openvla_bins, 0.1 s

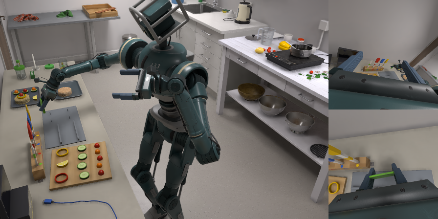R -698 -15 1669, -52 84 14, -52 -45 73, 47. L -161 -94 1076, -99 -2 17, 13 -76 64, 110. Base. Camera 1804, 0 -86 -51

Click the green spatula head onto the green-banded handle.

136 131 112 128 128 128 86 128 128 128 128 128 128 255 128 128 128
